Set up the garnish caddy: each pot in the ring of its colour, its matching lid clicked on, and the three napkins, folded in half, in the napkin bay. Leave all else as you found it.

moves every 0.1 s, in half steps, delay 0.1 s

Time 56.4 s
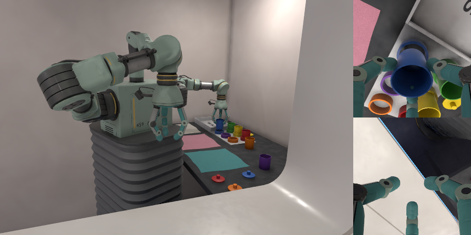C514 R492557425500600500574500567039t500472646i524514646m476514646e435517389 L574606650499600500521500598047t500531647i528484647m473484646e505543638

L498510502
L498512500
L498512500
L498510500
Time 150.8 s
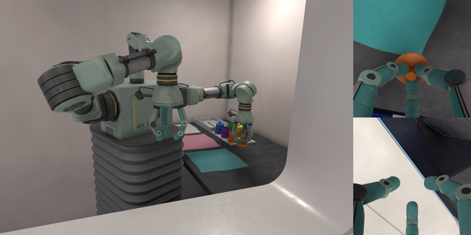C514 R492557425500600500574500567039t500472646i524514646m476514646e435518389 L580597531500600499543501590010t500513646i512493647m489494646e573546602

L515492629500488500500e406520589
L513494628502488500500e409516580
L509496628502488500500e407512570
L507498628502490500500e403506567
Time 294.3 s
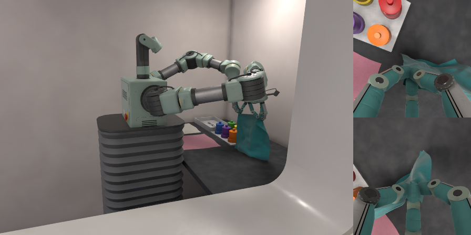C514 R602574543522597507434520427007t500490645i513508644m509497641e566527474 L589574586524597502593478470000t500502646i506495648m491494642e521504629

R458538488499500506500 L458538488499500506500
R458536488497500507500 L458536488499500506500
R456536488 L458536488499500506500
R458536488497500505500 L456536488499500506500
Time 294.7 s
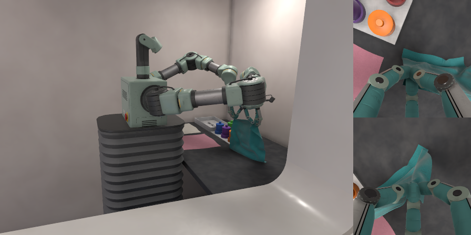C514 R596581541518598506434517427007t500490645i513508644m509497641e566531470 L582581584520598502594481470000t500502646i506495648m491494642e521506631

R456536488499498506500 L456538488499500506500
R456536488499498506500 L456536488501500506500
R456536488499500506500 L458536488501500506500
R458536488497500507500 L458536486499500506500
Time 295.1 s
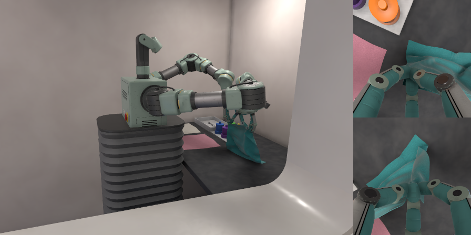C514 R589588539515599505434514426007t500490645i513508644m509497641e565534468 L576588582517599502594484470000t500502646i506495648m491494642e522508632

R458536488 L458538486499500506500e508514497
R458536488497500505500 L456538488499500506500
R456536488499500506500 L456536488499500506500
R456534486499500506500 L456536488499500506500
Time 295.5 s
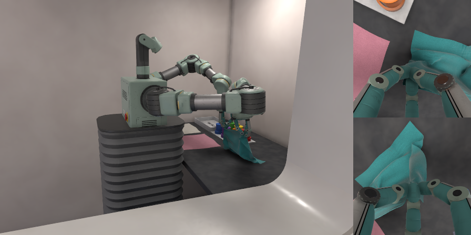C514 R582594537512599504433511426007t500490645i513508644m509497641e565538466 L569594579513599502595488470000t500502646i506495648m491494642e523509632

R458536488499500506500 L458536488
R458536488499500504500 L458536488499500504500
R458536488497500505500 L458536488499500506500
R456536488497500505500 L456536488499500506500
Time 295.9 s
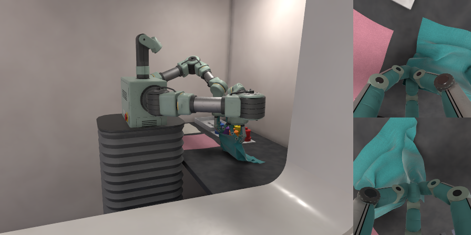C514 R576601535509600503433509426007t500490645i513508644m509497641e564542463 L562601577511599501595490471000t500502646i506495648m491495642e524512632

R456536488497500507500 L456536488499500506500
R456536488499500506500 L456536488
R458534488499500506500 L458538488499500504500
R458536488 L458538486499500506500
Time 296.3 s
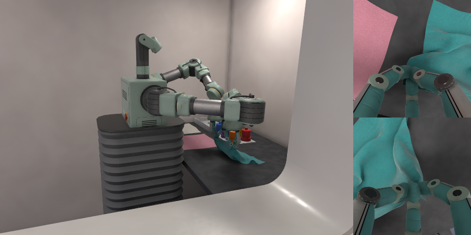C514 R569607533506600502433505426007t500490645i513508644m509497641e564546462 L556607575507600501595493471000t500502646i506495648m491495642e525515632

R458536488499500504500 L458536488499500506500
R456536486499500504500 L456536488499500506500
R456534486499500504500 L456536488
R456534486499500506500 L456536486499500504500
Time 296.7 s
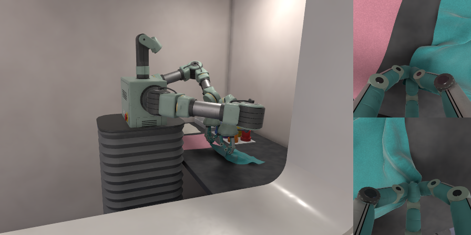C514 R562613531503600501433503426007t500490645i513508644m509497641e563551460 L549614573504600500596496471000t500502646i506495648m491495642e527520631

R456534488 L456534486499500504500
R458530488499500504500 L458530488501500504500
R462526489 L462526489501500504500
R466520491498500502500 L466522491
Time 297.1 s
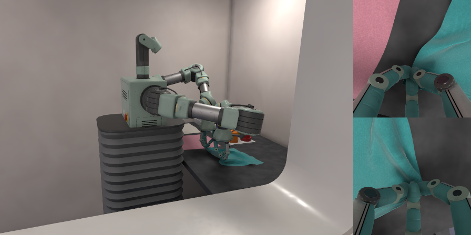C514 R555619528501600501432501426007t500490645i513508644m509497641e562555459 L542620571501600500596499471000t500502646i506495648m491495642e529524629

R471516492 L471516492
R475510494 L475512494
R481506497 L481508495
R488502498 L488504498
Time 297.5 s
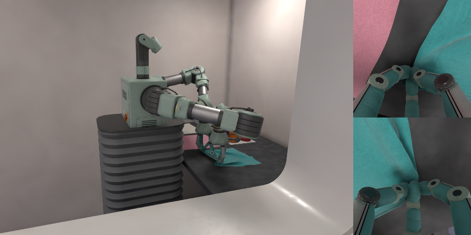C514 R550623527500600500432500426007t500490645i513508644m509497641e561557458 L537623569500600500596500471000t500502646i506495648m491494642e530526628

hold
hold
L496498501
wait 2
R498498502
R498500502 L496500501
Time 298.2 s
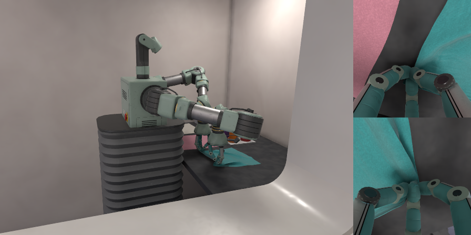C514 R549623527500600500432500426007t500490645i513508644m509497641e561558458 L536624569500600500596500471000t500502646i506494648m491494642e530527628

R498502502
R496504501 L498502500
R496504501
hold
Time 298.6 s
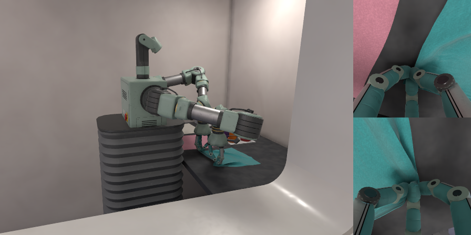C514 R549624527500600500432500426007t500490645i513508644m509497641e561558458 L536624569500600500596500471000t500502646i506494648m491494643e530527627

R498502500
hold
hold
hold
